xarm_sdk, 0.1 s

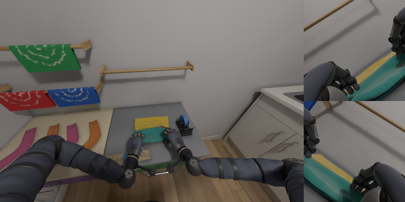R 481 -85 836, 59 29 -75, 71 26 66, 30, tips 15 24 125, 21 69 125, 4 69 125, -12 70 122, -28 72 109. L 461 58 837, 65 -11 -75, -75 5 -66, 24, tips 15 -26 125, 21 -66 125, 4 -66 125, -12 -66 122, -27 -68 109. Base. Head 0 39. Camera 136 0 1407, 78 0 -63, 0 -100 0
right.set_servo_cartesian([481.4, -85.3, 835.8, 138.8, -3.2, 112.9])
right.set_gripper_position(264)
right.move_thumb(15.0, 24.2, 124.6)
right.move_index(20.8, 69.3, 125.1)
right.move_middle(4.3, 68.9, 125.1)
right.move_ring(-12.1, 69.6, 122.0)
right.move_little(-27.7, 71.6, 108.9)
left.set_servo_cartesian([460.6, 58.3, 836.5, -139.0, -3.0, -96.5])
left.set_gripper_position(217)
left.move_thumb(14.7, -26.4, 125.1)
left.move_index(20.9, -65.7, 125.3)
left.move_middle(3.8, -66.1, 125.4)
left.move_ring(-12.4, -66.2, 121.8)
left.move_little(-27.4, -68.0, 109.3)
base.move(0.0, 0.0, 0.0)
head.move(0.0, 39.0)

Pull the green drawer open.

right.set_servo_cartesian([474.4, -86.4, 844.5, 139.6, -3.0, 112.9])
right.set_gripper_position(266)
right.move_thumb(14.7, 24.5, 124.7)
right.move_index(20.7, 69.2, 125.1)
right.move_middle(4.3, 69.2, 125.3)
right.move_ring(-12.1, 68.9, 122.0)
right.move_little(-27.7, 71.7, 108.9)
left.set_servo_cartesian([453.6, 57.2, 844.3, -139.5, -3.0, -96.4])
left.set_gripper_position(208)
left.move_thumb(15.1, -26.8, 125.2)
left.move_index(21.0, -65.7, 125.4)
left.move_middle(3.8, -66.0, 124.9)
left.move_ring(-12.4, -66.3, 121.8)
left.move_little(-27.1, -68.2, 109.3)
base.move(-0.2, 0.0, 0.0)
